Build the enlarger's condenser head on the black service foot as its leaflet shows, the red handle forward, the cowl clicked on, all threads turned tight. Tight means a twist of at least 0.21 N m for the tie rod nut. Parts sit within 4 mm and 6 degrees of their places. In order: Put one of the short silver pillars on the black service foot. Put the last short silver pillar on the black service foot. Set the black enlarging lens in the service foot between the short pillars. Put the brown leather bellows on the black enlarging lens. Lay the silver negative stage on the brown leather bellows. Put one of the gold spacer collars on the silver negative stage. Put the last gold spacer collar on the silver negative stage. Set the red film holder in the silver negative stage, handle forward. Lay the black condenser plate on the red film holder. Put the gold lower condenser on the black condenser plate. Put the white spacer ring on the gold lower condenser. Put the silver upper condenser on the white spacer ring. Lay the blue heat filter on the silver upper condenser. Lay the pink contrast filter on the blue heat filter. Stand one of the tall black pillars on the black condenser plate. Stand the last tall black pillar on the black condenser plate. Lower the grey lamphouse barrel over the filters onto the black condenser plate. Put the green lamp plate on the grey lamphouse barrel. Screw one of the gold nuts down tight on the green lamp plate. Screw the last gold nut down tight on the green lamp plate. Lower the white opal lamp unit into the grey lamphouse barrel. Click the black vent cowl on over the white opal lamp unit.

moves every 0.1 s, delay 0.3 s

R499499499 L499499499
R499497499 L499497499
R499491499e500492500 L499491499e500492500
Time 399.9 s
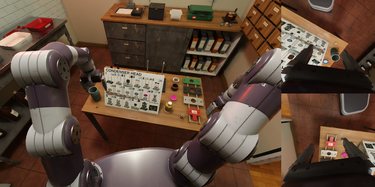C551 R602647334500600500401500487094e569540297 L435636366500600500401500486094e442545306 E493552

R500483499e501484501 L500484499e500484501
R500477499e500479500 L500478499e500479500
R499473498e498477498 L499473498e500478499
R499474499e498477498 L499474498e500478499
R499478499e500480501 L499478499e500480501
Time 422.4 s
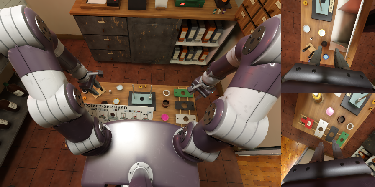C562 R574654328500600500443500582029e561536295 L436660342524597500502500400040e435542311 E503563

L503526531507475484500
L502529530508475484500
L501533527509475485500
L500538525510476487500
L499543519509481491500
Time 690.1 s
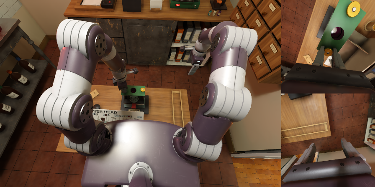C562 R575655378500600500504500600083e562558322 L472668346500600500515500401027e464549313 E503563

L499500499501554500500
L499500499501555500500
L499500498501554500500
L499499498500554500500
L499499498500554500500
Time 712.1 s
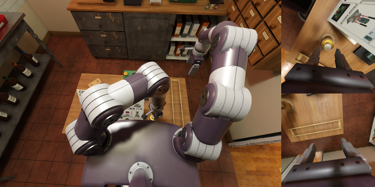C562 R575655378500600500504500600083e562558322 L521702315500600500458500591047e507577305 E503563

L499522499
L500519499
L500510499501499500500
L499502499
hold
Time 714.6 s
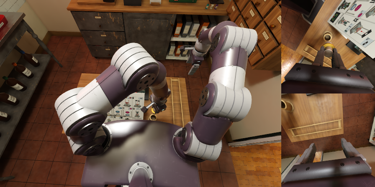C562 R575655378500600500504500600083e562558322 L520668316500600500457500590027e492549295 E503563

L475463521
L472472524
L471480525
L472486526
L473490528
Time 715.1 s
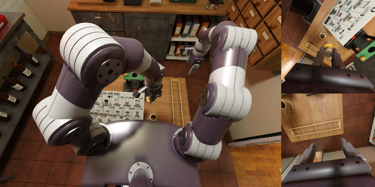C562 R575655378500600500504500600083e562558322 L509646326501600500458500591027e476537291 E503563

L474494531
L476497535
L478500540
L481505546
L485509550
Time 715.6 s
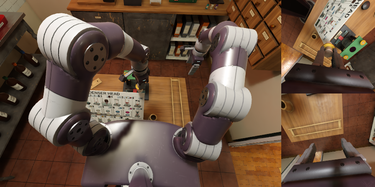C562 R575655378500600500504500600083e562558322 L497641340501600499458501591027e470536295 E503563

L489512550
L493514547
L496513538
L498510527
L499505515
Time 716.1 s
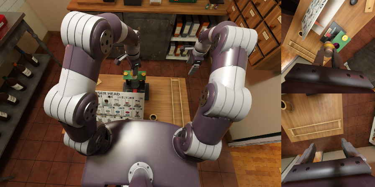C562 R575655378500600500504500600083e562558322 L488646365500600499458501591027e470544311 E503563

hold
hold
hold
L501505499
L502510499
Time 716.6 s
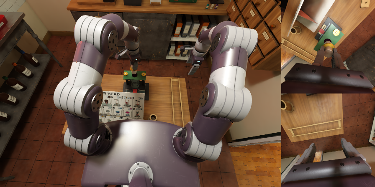C562 R575655378500600500504500600083e562558321 L488649375500600500458500591027e470552321 E503563

L501509499
L500506498500500500500
L499506498
L499506498
L499505499
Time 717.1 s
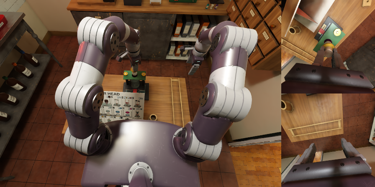C562 R575655378500600500504500600083e562558321 L489653375500600500458500591027e471553322 E503563

L500505499
L500503499
hold
hold
hold
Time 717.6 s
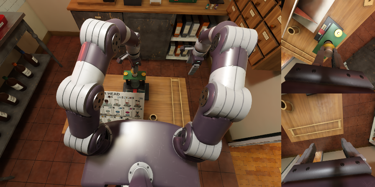C562 R575655378500600500504500600083e562558321 L489657375500600500458500591027e472555323 E503563

hold
hold
L498499499
hold
L499498498
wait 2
L499512499
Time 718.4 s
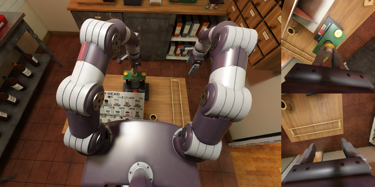C562 R575655378500600500504500600083e562558321 L488657375500600500458500591027e472555323 E503563

L499523499
L500522500
L500517499
L499511499
L499507499
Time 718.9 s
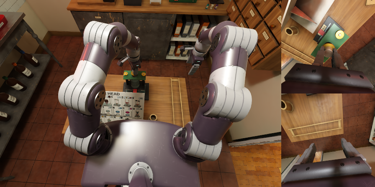C562 R575655378500600500504500600083e562558322 L488663375500600499458500591027e472558325 E503563

hold
L499501498
hold
hold
L499501498500500500540
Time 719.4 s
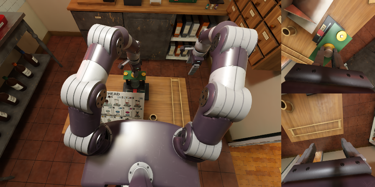C562 R575655378500600500504500600083e562558322 L488668375500600500458500591027e473562327 E503563

L499501498500500500540
L499500499500500500527
hold
hold
L500499499
hold
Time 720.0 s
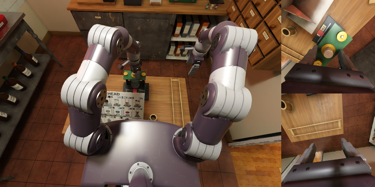C562 R575655378500600500504500600083e562558321 L488668375499600500458500591071e473562327 E503563

hold
L499499499
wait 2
L495486498
L487474497
L472474496
L457480494
L449490493
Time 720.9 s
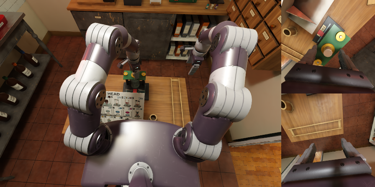C562 R575655378500600500504500600083e562558321 L487664375499600500458500591071e472560326 E503563

L447499493
L446504493
L446507493
L447509493
L447510492
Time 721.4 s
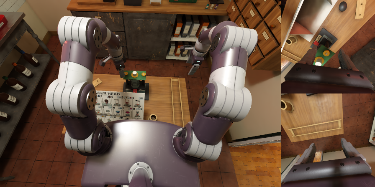C562 R576655378500600500504500600083e563558322 L463658372500600500458500591071e460552322 E503563

L448514492
L450520493
L455527494
L459534494
L467540495
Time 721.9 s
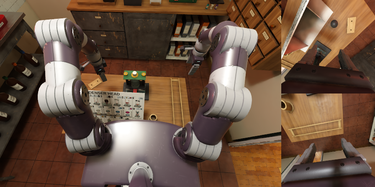C562 R576655378500600500504500600083e563558322 L435665368500600500458501591071e445554323 E503563

L475545496
L483549497
L489551498
L495551499
L499549499
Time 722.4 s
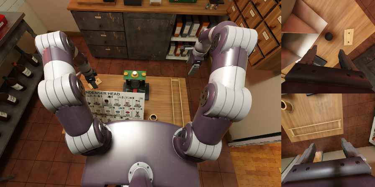C562 R576655378500600500504500600083e563558322 L417686366500600499458501591071e431568329 E503563

L500540499
L500529499
L500515499
hold
hold
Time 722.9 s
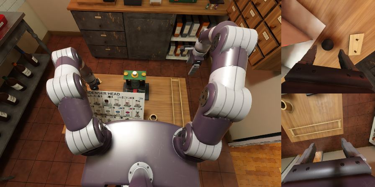C562 R576655378500600500504500600083e563558321 L415712366500600499458501591071e427591335 E503563

hold
hold
hold
L501500500
hold
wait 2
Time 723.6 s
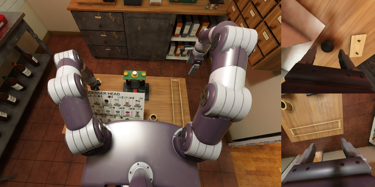C562 R576655378500600500504500600083e563558321 L414714366500600500458500591071e427594336 E503563

L501509498
L502519498
L502522498501499499500
L501520499
L501512499
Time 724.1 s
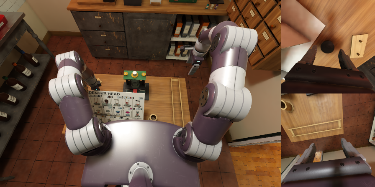C562 R576655378500600500504500600083e563558322 L415719366500600500458500591071e427598337 E503563

hold
hold
hold
hold
L500499499500500500460
